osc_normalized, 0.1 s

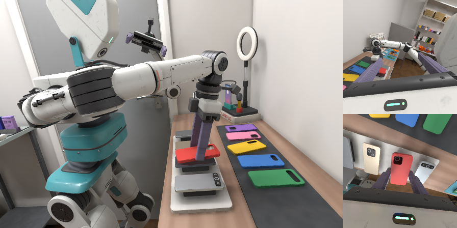R 484 -177 85, -22 -4 -98, 28 -96 -2, 64. L 307 25 406, 23 -96 -18, -86 -29 43, 128. Camera 521 -683 368, -19 93 -30, 98 17 -10

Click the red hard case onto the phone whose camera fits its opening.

[-0.018, 0.010, -0.032, -0.014, 0.007, -0.040, 0.16, 0.000, 0.000, 0.000, 0.000, 0.000, 0.000, -1.00]
